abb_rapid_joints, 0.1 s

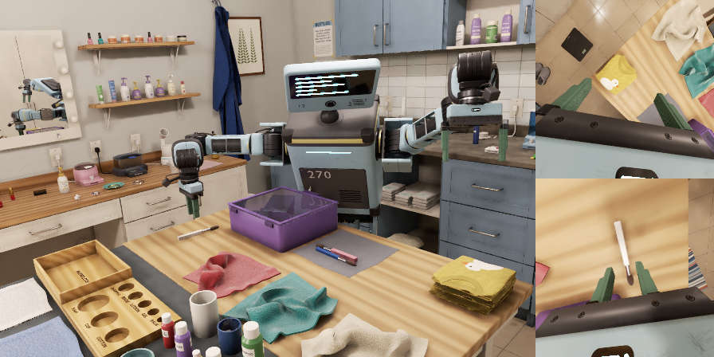R joints 131 83 -98 111 -88 93 -116, 426 -458 90, -1 0 -100, -58 -81 1, 38. L joints 153 38 -99 43 96 -103 9, 633 449 365, 25 3 -97, 10 -100 0, 110. Torso joints 365. Base. Camera 1699 342 619, -90 -35 -27, -34 94 -7
T_ROB_R: MoveAbsJ [130.5,82.5,-97.6,111.1,-87.6,92.7,-116.0], vmax, fine, tool0;
T_ROB_R: g_MoveTo 37.9;
T_ROB_L: MoveAbsJ [152.9,38.4,-98.8,42.8,96.2,-102.8,9.2], vmax, fine, tool0;
T_ROB_L: g_MoveTo 110.0;
Set_torso [365.4];
Set_base [0.0,0.0,0.0];

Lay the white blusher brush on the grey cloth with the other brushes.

T_ROB_R: MoveAbsJ [127.1,82.8,-98.9,111.7,-89.7,88.4,-115.2], vmax, fine, tool0;
T_ROB_R: g_MoveTo 34.9;
Set_base [-0.2,0.0,0.0];
